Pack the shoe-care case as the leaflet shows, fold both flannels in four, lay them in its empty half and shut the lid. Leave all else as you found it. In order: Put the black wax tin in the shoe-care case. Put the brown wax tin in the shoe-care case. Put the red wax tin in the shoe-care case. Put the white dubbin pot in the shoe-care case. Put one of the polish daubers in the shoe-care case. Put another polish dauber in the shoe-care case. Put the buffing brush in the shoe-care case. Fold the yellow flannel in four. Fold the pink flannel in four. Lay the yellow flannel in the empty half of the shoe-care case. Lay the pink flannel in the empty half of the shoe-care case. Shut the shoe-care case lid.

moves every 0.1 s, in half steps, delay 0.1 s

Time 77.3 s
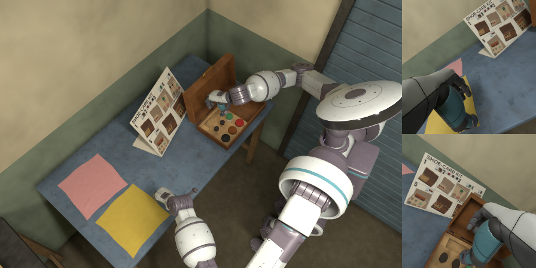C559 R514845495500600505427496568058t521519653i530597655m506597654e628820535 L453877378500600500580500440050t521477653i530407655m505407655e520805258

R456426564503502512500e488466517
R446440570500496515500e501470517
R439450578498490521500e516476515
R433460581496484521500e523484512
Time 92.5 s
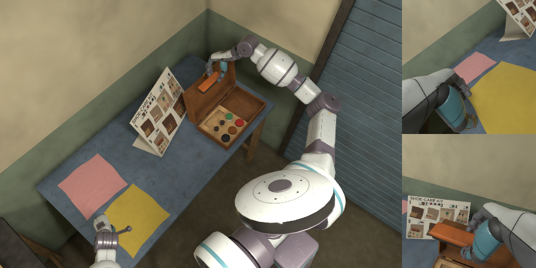C559 R515814524479594473426503567036t521528653i529584655m506585654e635790456 L387877345500600501563500422050t521477653i530407655m505407655e422805211

R542594472497500499500
R527604486497500499500
R510610498
R501610506
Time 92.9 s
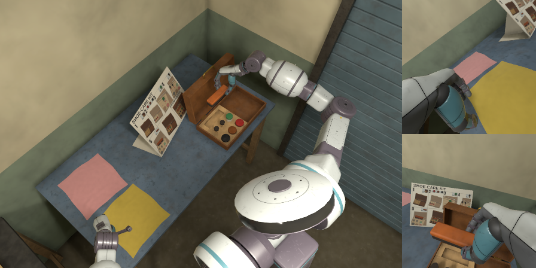C559 R524833517480594472426504567036t521528653i529584655m506585654e647791450 L387877344500600500563500422050t521477653i530407655m505407655e422805211

R495608509e485536496
R492610510e481536497
R488608512500500500500
R488606512
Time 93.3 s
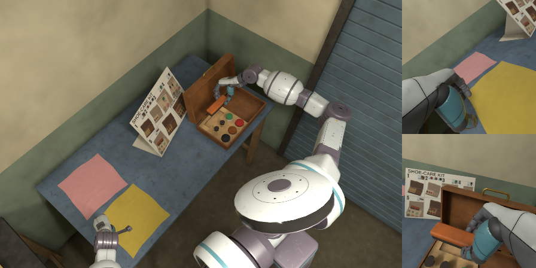C559 R524853518480594471426505567036t521528653i529584655m506585654e645799449 L387877345500600500563500422050t521477653i530407655m505407655e422805211

R488588512
R490566511
R494536505
hold
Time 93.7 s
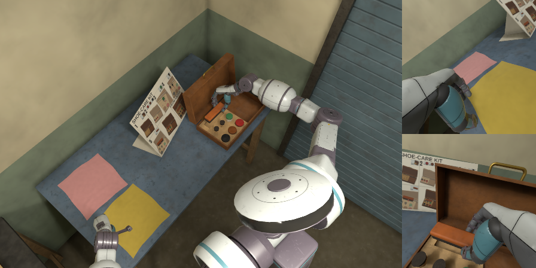C559 R521875521480593470425505566036t521528653i529584655m506585654e638808448 L387877345500600500563500422050t521477653i530407655m505407655e422805211

hold
hold
hold
hold
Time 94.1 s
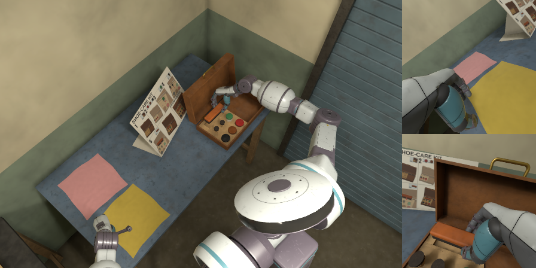C559 R521876521480594471425505566036t521528653i529584655m506585654e638809448 L387877345500600500563500422050t521477653i530407655m505407655e422805211

R502520504498498501500
R501538506497498503500
R502542504497498503500
R500528504499498503500
